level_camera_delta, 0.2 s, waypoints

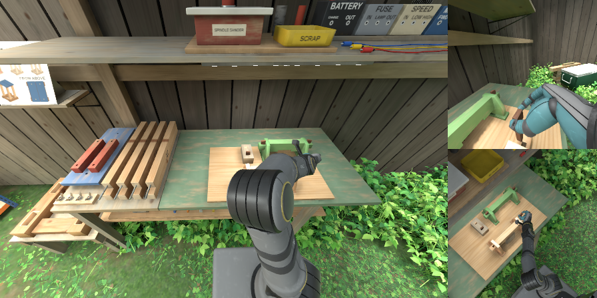R 356 490 472, 0 65 76, 100 -2 1, 11, tips 13 23 104, 13 54 105, 6 38 53. Base. Camera 699, 0 69 73, 100 0 0

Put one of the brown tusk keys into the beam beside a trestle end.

R504507496500500500489t501511497i502489496m500500500 B500500500
